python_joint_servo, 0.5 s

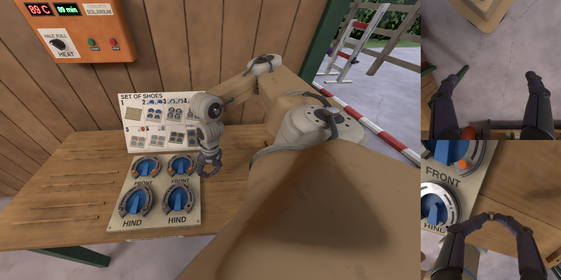R joints 90 63 -107 134 -77 -12 -81, 253 -351 87, 0 0 -100, -50 -86 0, 9, tips 0 -12 146, 0 13 146. L joints 100 49 -117 124 -70 -6 111, 307 313 97, 0 0 -100, -63 77 0, 126, tips 0 74 147, 0 -73 147. Torso joints 538. Base. Head -56 44. Camera 64 -69 611, 40 -60 -70, -83 -56 0
right.servo_j([1.571, 1.108, -1.865, 2.333, -1.351, -0.218, -1.411])
right.gripper.move(0.009)
right.move_thumb(0.000, -0.012, 0.146)
right.move_index(0.000, 0.013, 0.146)
left.servo_j([1.751, 0.863, -2.044, 2.160, -1.223, -0.104, 1.940])
left.gripper.move(0.126)
left.move_thumb(0.000, 0.074, 0.147)
left.move_index(0.000, -0.073, 0.147)
torso.move(0.538)
base.move(0.000, 0.000, 0.000)
head.move(-0.982, 0.772)

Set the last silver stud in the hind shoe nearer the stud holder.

right.servo_j([1.667, 0.628, -2.002, 2.340, -1.240, -0.216, -1.919])
right.gripper.move(0.000)
right.move_thumb(0.000, -0.002, 0.141)
right.move_index(0.000, -0.002, 0.140)
left.servo_j([1.752, 0.865, -2.044, 2.163, -1.223, -0.104, 1.941])
